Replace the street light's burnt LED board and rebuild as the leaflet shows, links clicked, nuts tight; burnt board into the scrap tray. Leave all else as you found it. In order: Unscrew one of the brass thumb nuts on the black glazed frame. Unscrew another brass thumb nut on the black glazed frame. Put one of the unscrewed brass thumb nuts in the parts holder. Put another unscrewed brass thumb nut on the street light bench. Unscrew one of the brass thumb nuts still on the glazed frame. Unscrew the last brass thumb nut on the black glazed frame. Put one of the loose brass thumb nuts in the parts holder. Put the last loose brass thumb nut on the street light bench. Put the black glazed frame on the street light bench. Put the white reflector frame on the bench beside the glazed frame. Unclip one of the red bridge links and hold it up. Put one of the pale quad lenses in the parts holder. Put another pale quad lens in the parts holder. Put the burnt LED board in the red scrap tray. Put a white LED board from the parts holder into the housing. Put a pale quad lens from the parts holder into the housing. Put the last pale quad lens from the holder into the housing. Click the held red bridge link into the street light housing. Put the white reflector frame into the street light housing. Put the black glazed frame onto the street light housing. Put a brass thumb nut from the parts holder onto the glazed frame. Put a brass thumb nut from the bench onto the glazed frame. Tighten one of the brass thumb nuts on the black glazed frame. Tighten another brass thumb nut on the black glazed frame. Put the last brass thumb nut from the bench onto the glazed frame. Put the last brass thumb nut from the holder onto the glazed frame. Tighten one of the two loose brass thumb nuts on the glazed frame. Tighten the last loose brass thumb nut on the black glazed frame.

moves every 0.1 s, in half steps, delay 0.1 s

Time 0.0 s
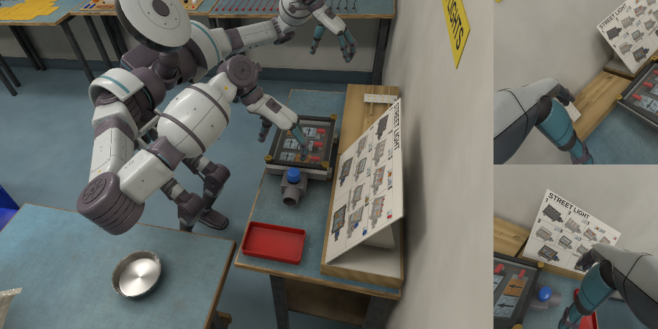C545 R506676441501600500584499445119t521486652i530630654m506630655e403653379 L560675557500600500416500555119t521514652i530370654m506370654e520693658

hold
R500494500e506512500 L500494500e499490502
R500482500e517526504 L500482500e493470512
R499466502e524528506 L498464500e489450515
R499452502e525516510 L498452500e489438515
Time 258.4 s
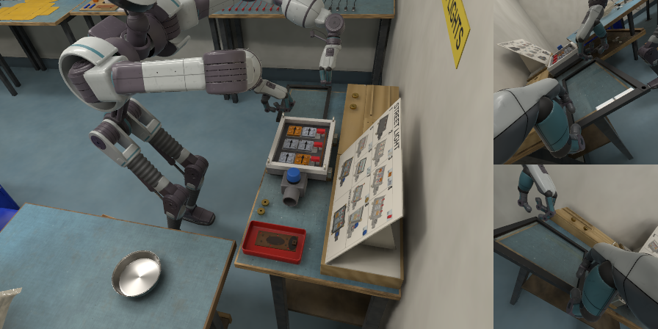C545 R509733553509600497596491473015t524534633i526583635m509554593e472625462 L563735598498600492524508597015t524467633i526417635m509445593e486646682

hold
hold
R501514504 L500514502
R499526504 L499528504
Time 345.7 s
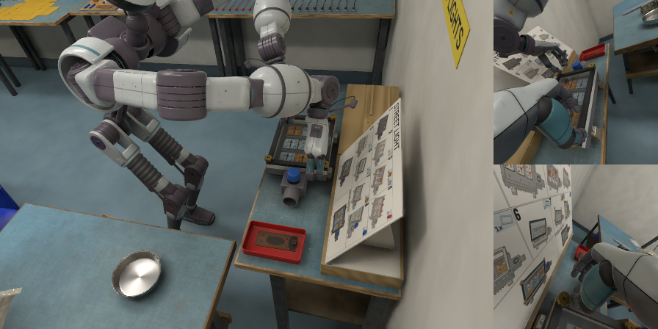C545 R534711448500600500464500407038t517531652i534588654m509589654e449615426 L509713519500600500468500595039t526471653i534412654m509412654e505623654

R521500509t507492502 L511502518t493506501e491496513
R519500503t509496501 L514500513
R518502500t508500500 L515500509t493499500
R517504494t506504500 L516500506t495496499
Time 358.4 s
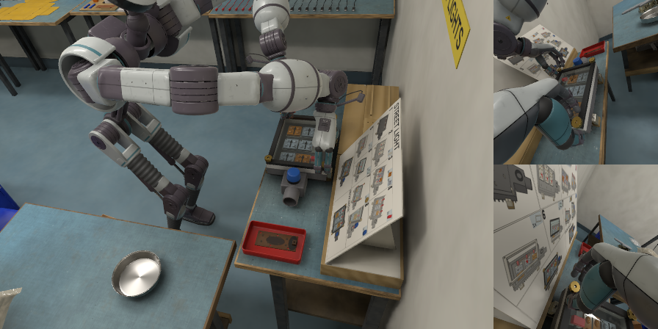C545 R540711454500600500464500407040t521528653i534588654m509589654e455617433 L510713528499600500468500595040t521472653i534412654m509412654e501623662

R500500498500492500500 L500500500500428500500t501499500i500499500m500499500
R500496500500490500500t500502500i500500501m500499500 L502498500500420498500t501495499i500502500m500502500
R498502499500490502500t500499500i500501500m500499500 L500500498501414498500t501488498i499506499m499505499
R500502498500492500500t500502500i500499500m500499500 L501500496501404498500t500499500i500502500m500502500e553502406
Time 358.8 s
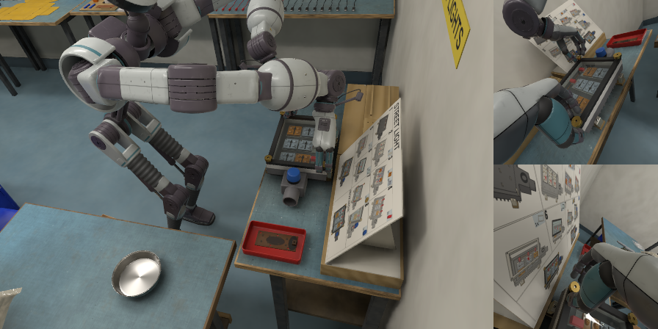C545 R541711454501600500469500405032t521532653i534584654m509584654e454616432 L510713528498600499434499575035t522469653i534413654m509414654e504628659

R501502498500490500500t500501500m500499500 L501500496502396500500t500498500i500501500m500501500e559494380
R502500500500488500500t500501500 L501500498504388499500t499506501m500498501
R498502500500488500500 L500502500504384499500e550510362
R500498502502490500500 L500498498505386497500e543512366
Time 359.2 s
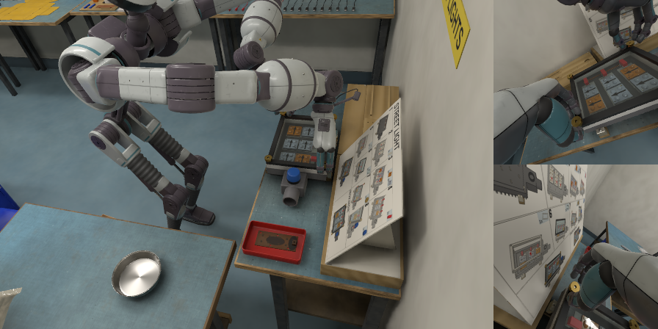C545 R540712454500600500477500403031t522533653i534584654m509583654e454615431 L510713528498600498400498503028t522465653i533417654m509417654e514629638

R500498502502490500500 L499498496506388499500e531500375
R498506500500492500500 L498502499506416500500e517488409
Rt500499500 L501496498504460499500
L500500500504490499500
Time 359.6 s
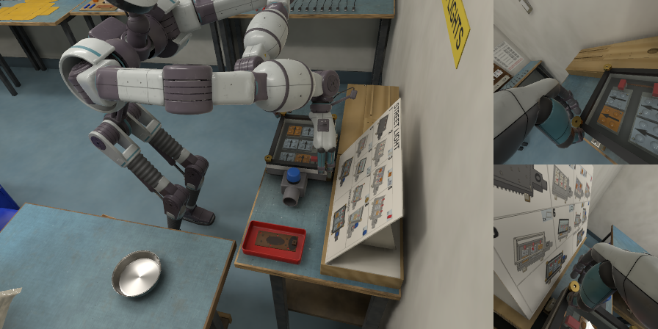C545 R540711454500600501483501401031t522533653i534584654m509583654e452614430 L510713528499600498422498438031t521468653i533417654m509416655e519630616

R497506503
hold
hold
hold
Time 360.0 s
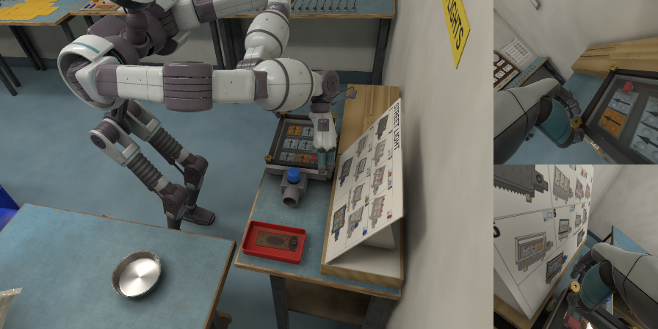C545 R541711454500600500484500401031t521532653i534584654m509583654e453613431 L511713528500600500428500431031t521468653i533417654m509416655e520629614

hold
L500500500
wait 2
Rt500502500i500499500m500498500 Lt500498500i500501500m500502500e499490496
Rt500505500i500496500m500495500 Lt500495500i500504500m500505500e499484496
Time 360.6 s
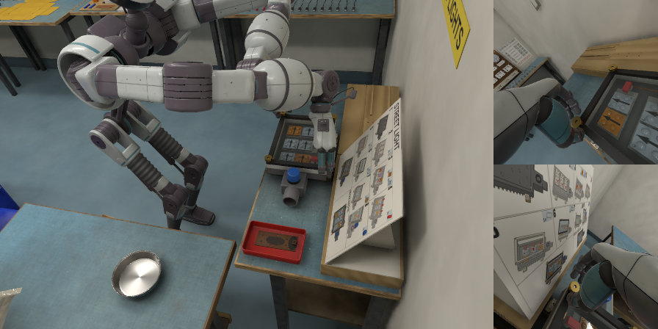C545 R540711454500600500484500401031t521532653i534584654m509583654e453613430 L511713528500600500428500431031t521468653i533417654m509416655e520629613

L500500500500502500500
R500502500500502500500t500504500i500496500m500495500 Lt500495500i500504500m500505500
Rt500499500i500496500m500495500 Lt500499500i500504500m500505500
Ri500496500m500495500 L502500500500502500500t500501500i500504500m500505500
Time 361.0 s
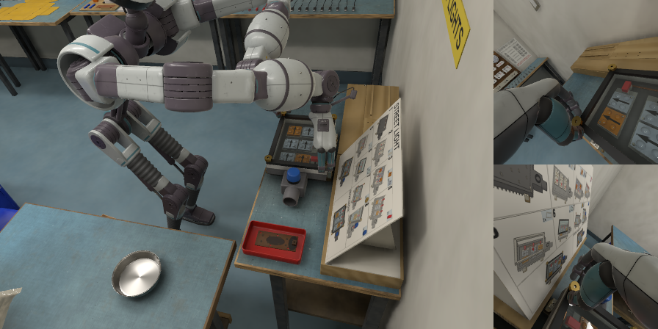C545 R540711454500600500483500401023t522536653i534580654m509578654e453613431 L510713528500600500427500432022t521464653i533421654m509422655e519627613

R500500500500502500500i500496500m500495500 Li500504500m500502500
Ri500495500m500501500 Li500504500m500500499
Ri500495500 Lt500495499i500501500m500503499
Rt500506499i499498499m500497498 L500500498500502500500t501486497i499505498m500507497
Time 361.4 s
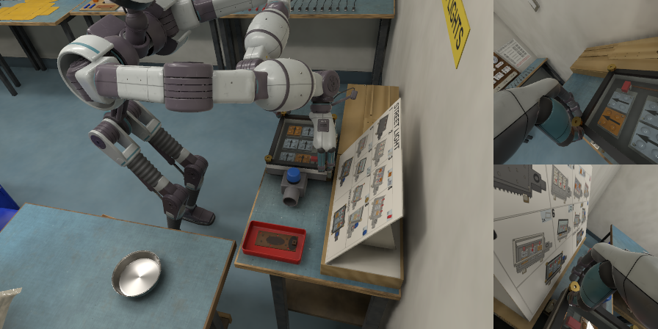C545 R540711454500600500482500402021t521534653i534575655m509576655e453613431 L511713528500600500427500432021t521465653i534424655m509423655e519627613

R500500500500502500500t501514497i499495498m500492497 Lt502482495i499507497m500509496
R500500500500504500500t502521494i498491496m499488496 L500500500500510500500t502484496
R500500500500514500500t502516496i499493497m499491497 L500500500498548500500i499507498m499510497e493478537
R500500500500526500500i498492498 L500500500498592500500t501485496
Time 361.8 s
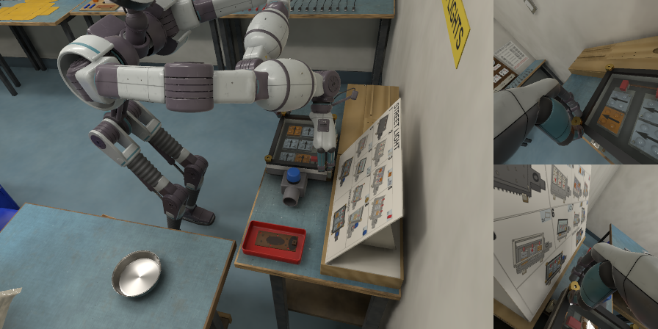C545 R540711454500600500480500402017t521537653i534575654m509574654e453614431 L511713528500600500422500437017t522462653i534425654m509424654e519627614

R500498502500532500500 L500500500498614500500t501484496i499507498m499510497e471478608
R500500502500534500500t501517495i498492498m500492497 L500500500498618500500t502481494i498509497m500511495e460484628
R500500500500532500500t500517495i499490497 L498500500498614500500t502479493i498510497m500511495e452492631
R500502498500530502500t501520494i498489496m500488495 L499500502498610500500t502477492m500511495e446506631
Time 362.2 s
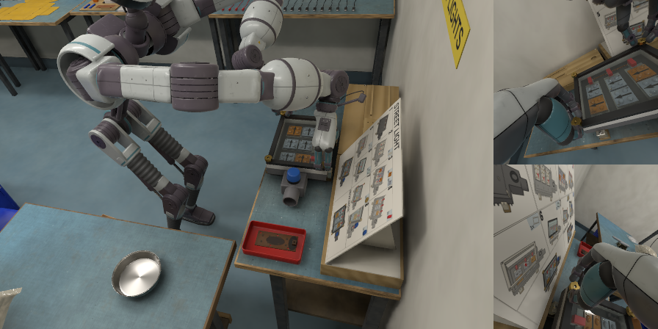C545 R540712454501600500458501409015t522538653i533575655m508573654e456616434 L510713527499600501401499514016t522462653i533426654m508425654e514621633

R502498500500528500500t500521493i498489496m500491496 L500500500496600501500
R500502500500526500500m500489495 L500500502494588501500t501478493e452502590
R502500500500524500500t501518495i498491497m500491496 L500500502495580503500
R501500498500522500500t501514496i499493497m500493497 L500500500497572503500e472478538
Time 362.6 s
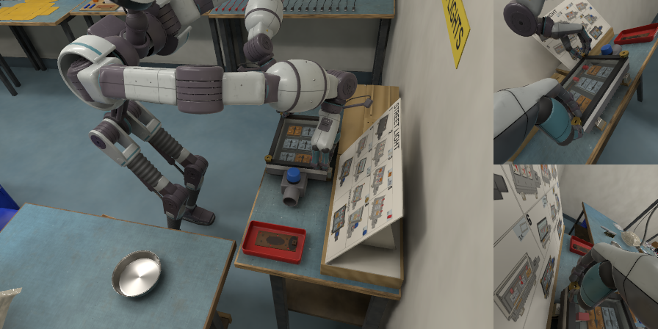C545 R540711454501600501441501419015t521539653i534574654m509573654e458619436 L510713528501600501433500574016t522462653i533425654m509425655e505621654

R501500498500522500500t501516495i498491497m500491496 L500500500499564502500
R500500498500522500500t502519494m499490495 L500500500499560502500
R500500500500522500500t502521493i498489496m499489495 L500500500499554502500
R502500500500520500500 L502500500499550502500e501492496
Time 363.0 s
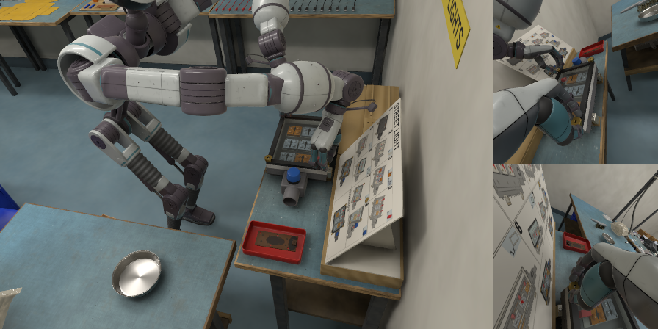C545 R540711454501600501430501429015t521538653i534574654m509573654e459622437 L510713528501600500469500595016t522462653i533426654m509425655e501616659

R500500500500520500500t501518494i498490497m500490496 L502500500500548502500e506518499
R500500498500520500500t501519494 L502500500500550502500
R500500500500520502500t501514496i498493498m500492497 L500500500500552502500
R502500500500522502500 L500500498500554502500
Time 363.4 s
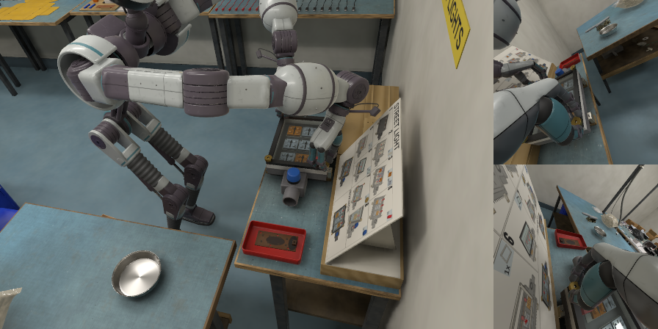C545 R540712454501600500420501440015t521538653i534574654m509573654e460624439 L510713528500600500504500600016t522462653i533426654m509425655e502618659

R500500498500522500500 L500500498500562502500e522538474
R500500498500522500500 L500500498500572502500
R500500498500524500500 L500500498500580500500e534532446
R500502500500528500500t501517495i498492497m500491496 L500500498502594500500
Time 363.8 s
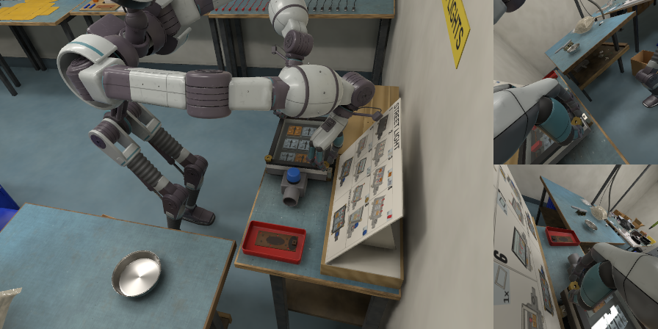C545 R540711454500600501411500455015t521538653i534574655m509573654e462626440 L511713528500600499553500585016t522462653i533426654m509425655e506626655

R500500500500530500500t501519494i498491496m500490495 L500500498502608501500e548520402
R501500498500532500500 L500500498504618501500e548508385
R500500498500532500500t501514496i498493498m500492497 L500500498504620499500e543500376
R500500498500532500500t501516495i498492497m499491496 L500500498504620499500e536494378
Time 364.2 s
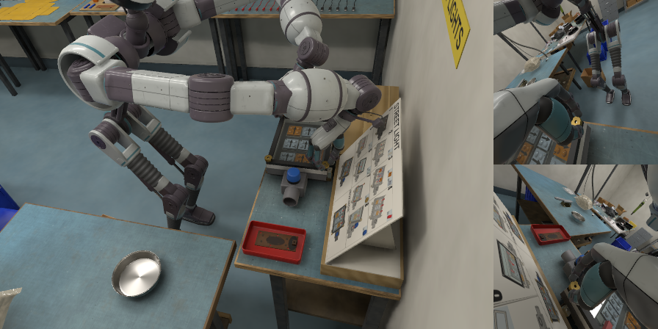C545 R540712454500600500403500476015t521538653i534574654m509573654e462629441 L511714528501600498597500523016t522462653i533426654m509425655e514630638

R500500498500534500500t501518494i498490497m499490495 L500500498504620499500
R500500498500534500500t501521493i498489496m499489495 L499500496504620499500e520492398
R500500498500532500500 L497500497505616497500e513480410
R500500498502522500500 L498498499505580497500
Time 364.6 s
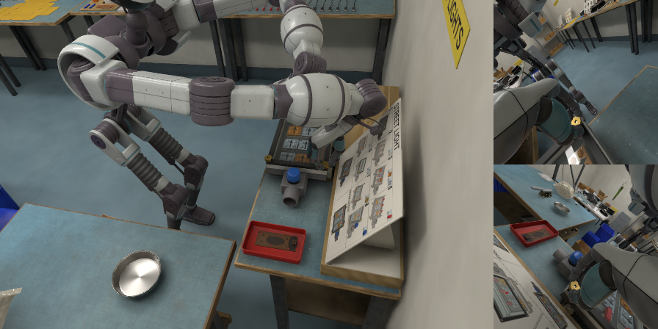C545 R540712454500600500400500500015t521539652i534574654m508573654e463632441 L511714528499600498581499441016t522462653i533425654m509425655e519630616

L498498499505536497500
R500500500500502500500
hold
Rt502518494i498491497 Lt499478493m499512495
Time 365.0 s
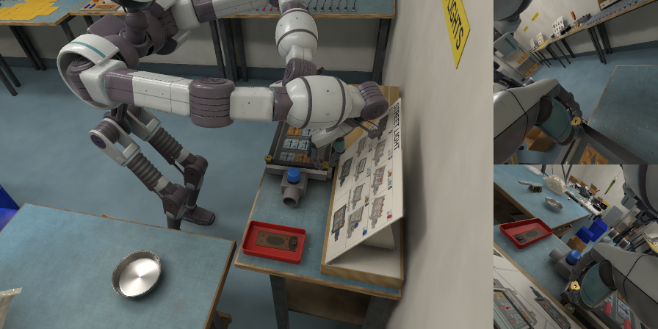C545 R540712454500600501400500507015t521539652i534574654m508573654e463633440 L511714528500600499563500422017t523462653i534425654m509425655e520627609

Rt501513496i499493498m500492497
Rt501515496
Rt501517495i498491497m500491496
Rm500490496 L498500499500500500500
hold
R500500498500502500500t502518495
R500500498500532500500
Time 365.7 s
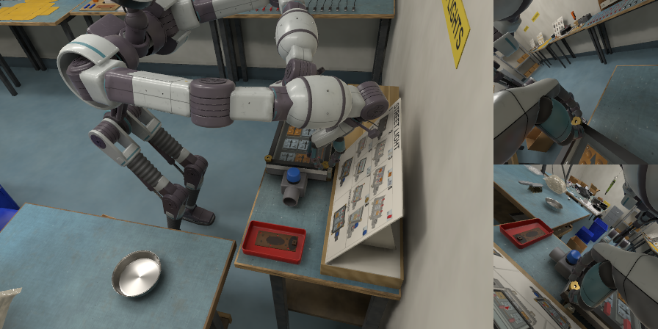C545 R540712454500600501400500507015t521538652i534574654m509573654e463633440 L511714528500600499563500422016t522462653i534425654m508426654e520628609

R500500498500570500500t501516496i498492498m500491496
R499500496500592500500t501518494i498491497m500490495
R497500497502598500500t501521494i498489497m499489495e462506437
R497500497502600500500i498489496
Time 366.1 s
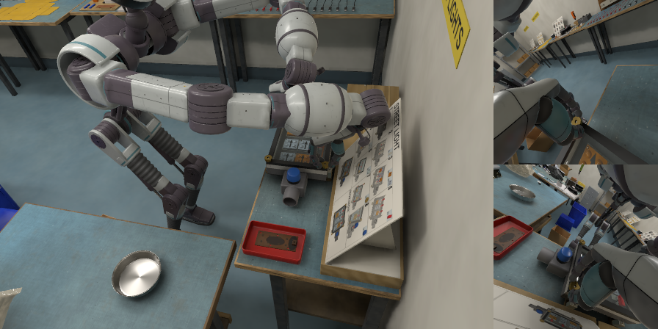C545 R540712454500600500408500538015t521538653i534575654m509573654e460636436 L511714528500600499563500422016t522462653i534425654m508426654e520628609

R497500497502600500500 Lt498478493i499509497
R498500499501600498500t502521493m500489495
R498500499501598498500
R498500499504568499500
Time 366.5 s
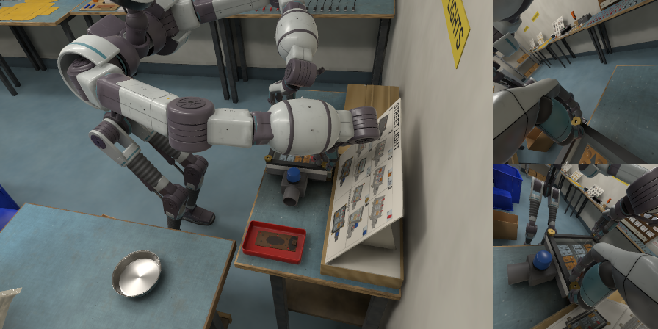C545 R540712454500600499463501593015t521539653i534574654m508573654e448634420 L511714528500600499563500422016t522462653i534425654m508425655e520628609

R498500499504530499500
R498500499
hold
Lt499481494i498507497m500510495
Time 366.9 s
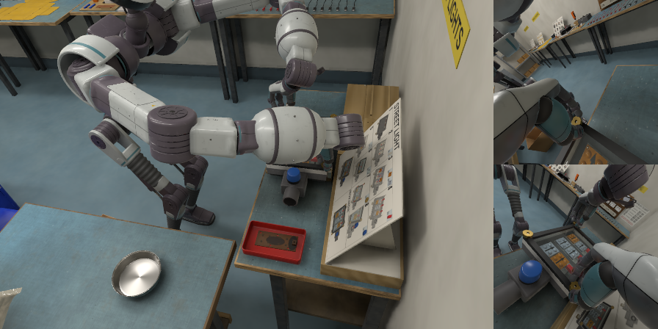C545 R540711454500600500493500600015t520538653i534574654m508573654e440633412 L511714528500600499563500422016t521462653i534426654m508425655e520628609

Lt499492498i499503499m500504498
Lt500501500i500499500m499500500
Lm499500500
Lt500501500i500499500m500499500
Li500499500
